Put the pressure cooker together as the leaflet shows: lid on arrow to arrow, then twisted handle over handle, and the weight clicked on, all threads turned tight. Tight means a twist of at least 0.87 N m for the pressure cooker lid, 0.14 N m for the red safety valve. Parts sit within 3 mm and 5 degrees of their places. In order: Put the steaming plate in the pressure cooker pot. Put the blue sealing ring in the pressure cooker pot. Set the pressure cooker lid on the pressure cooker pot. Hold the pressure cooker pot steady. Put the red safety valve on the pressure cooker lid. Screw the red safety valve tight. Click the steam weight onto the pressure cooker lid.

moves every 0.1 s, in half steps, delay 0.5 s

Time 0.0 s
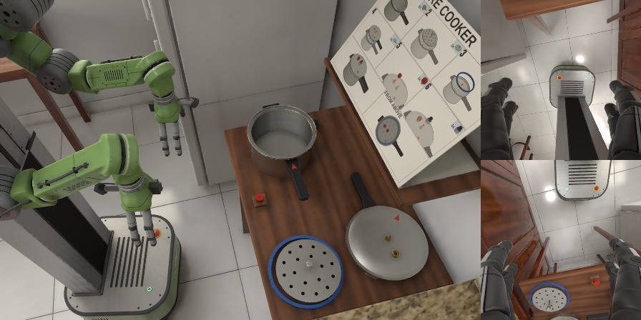C554 R436714369500600500499500600126t518426647i518574647m482574647r482426647e364678366 L442730446500600500501500400126t518574647i518426647m482426647r482574647e369682465

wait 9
R502502501 L502500501500498500500t500499500i500501500m500501500r500499500
R516514503499500502500t500506500i500494500m500494500r500506500 L516508509497490500500t500494500i500506500m500506500r500494500
R534530503496500505500t500512500i500489500m500489500r500511500 L535518518496478502500t500488500i500512500m500512500r500488500
R557552505493500508500t500511500i500489500m500489500r500511500 L559526530495460503500t500489500i500511500m500511500r500488500
R572566502492500506500t500509499i500490499m500490499r500510499 L572528545492448503500t500491500i500511500m500511500r500489500
R579572489492500506500t500506500i500489500m500489500r500511500e575526505 L564514561490442505500t500494500i500511500m500511500r500489500
R569572473492502506500t500505500i500489500m500489500r500511500 L544496571489442506500t500495500i500511500m500511500r500489500
R543560445t500505500i500488500m500488500r500512500 L523486562492454506500t500495500i500511500m500511500r500489500
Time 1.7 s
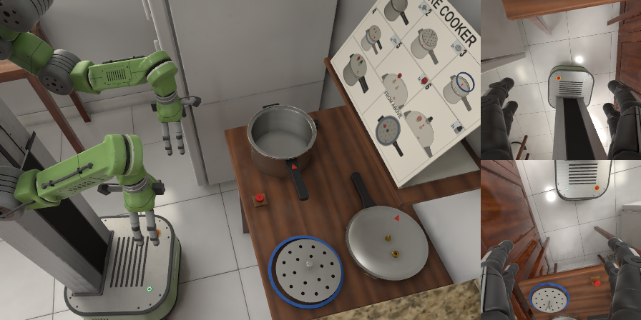C554 R439718370498600499499501600119t518433647i518567647m482567647r482433647e368680366 L446732448499600498509498400119t518567647i518433647m482433647r482567647e372684464

R514542420497500497500t500507500i500489498m500489498r500511498 L509484545495468503500t500493500i500504500m500504500r500496500
R488526402500500494500t500508500i500489493m500489493r500511493 L499488523499484502500t500492500i500504500m500504500r500496500
R473514391502500494500t500508500i500488487m500488487r500512487 L496494507t500499500r500498500
R463508390502500494500t500508497i500488486m500488486r500512486 Lt500496500i500514499m500514499r500486499
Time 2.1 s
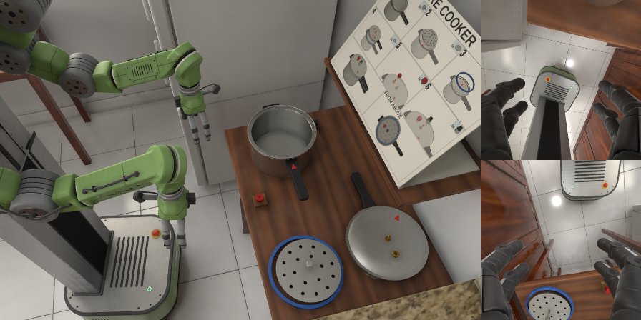C554 R455733367491599493499507600095t518443647i518554647m482554647r482446647e385685367 L459735460497599490549493413094t518557647i518447647m482447647r482553647e384686465

R456508392502500494500t500509494i500489491m500489491r500511491 Lt500501500i500501500m500501500r500499500
R449508397502500494500t500509491i500489496m500489496r500511496 Lt500497500i500502500m500502500r500499500
R442508402504502495500t500511488i500495499m500495499r500505499 Lt500497500i500494500m500494500r500506500
R436508409504502495500t500511489i500495499m500495499r500505499 Li500497500m500497500
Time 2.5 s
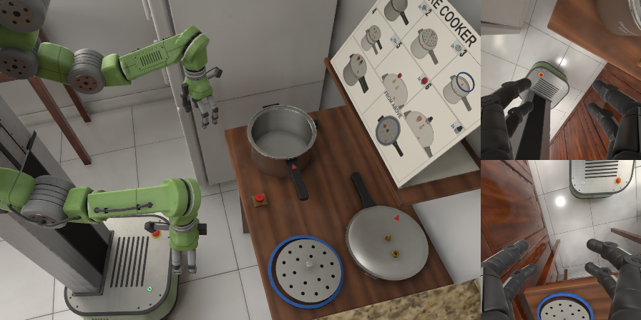C554 R455740348492599493500507600070t518452647i518538640m482538640r482462640e385689364 L460733466496599487561492421081t518550647i518453647m482453647r482547647e387685467

R434512418504500495500t500509494
R445510438502500494500t500506498i500498500m500498500r500502500
R462506459501500496500t500505500
R480504480t500495502i500496499m500496499r500504499
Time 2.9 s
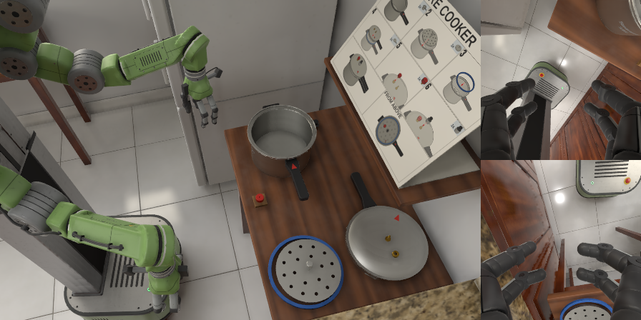C554 R446742326496600497501503600045t518465637i518525631m482525631r482475631e380690361 L460733466496599487561492421075t518548647i518457647m482457647r482543647e387685466

Rt500503500i500499500m500499500r500501500
Rt500503499
Ri500502500m500502500r500498500
hold
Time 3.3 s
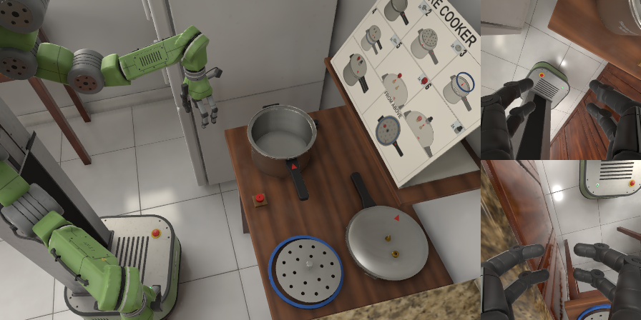C554 R435744311501600500501500600032t518475631i518523631m482523631r482477631e376691361 L460733466496599487561492421076t518546647i518455647m482455647r482546647e387685467

Ri500501500m500501500r500499500
R494498500
L497498500
hold
